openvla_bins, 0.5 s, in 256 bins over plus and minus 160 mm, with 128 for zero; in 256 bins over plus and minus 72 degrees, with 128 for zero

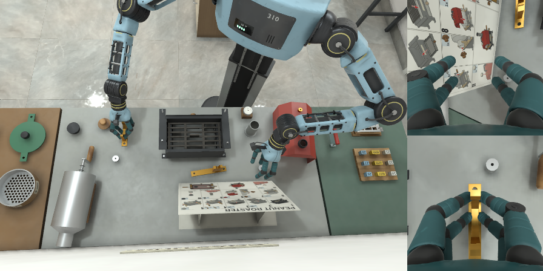R -349 -9 1185, -5 79 61, -100 1 -8, 5, tips 18 -10 130, 19 11 131, -19 10 131, -19 -11 131. L 216 127 1047, -29 71 64, -12 -69 71, 56, tips 19 36 131, 19 -36 131, -19 -36 131, -19 36 131. Base. Camera 2026, 8 -35 -93

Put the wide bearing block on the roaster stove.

212 109 73 129 128 128 0 128 128 128 128 128 128 128 128 128 128 128 128 128 128 128 128 128 128 129 128 128 128 128 128 128 128 128 128 128 128 128 128 128 128
